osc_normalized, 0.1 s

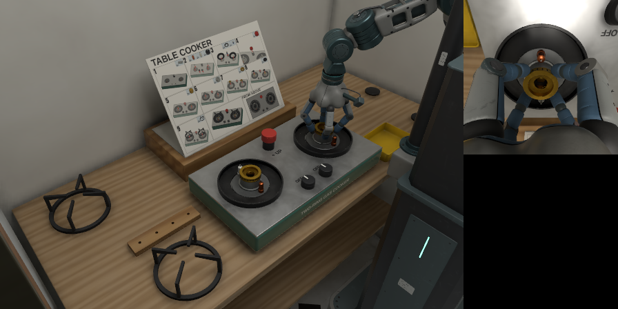R -166 400 123, 0 0 -100, -71 70 0, 53, tips 0 -36 157, 36 0 157, 0 36 157, -36 0 157. Base. Camera -993 -183 832, 48 60 -64, 77 -64 -2

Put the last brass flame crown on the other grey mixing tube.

[-0.003, 0.003, 0.015, 0.000, 0.000, 0.000, 0.27, 0.000, -0.016, 0.001, 0.015, 0.000, 0.001, 0.000, 0.016, 0.002, -0.016, 0.000, 0.001, 0.000, 0.000, 0.000]
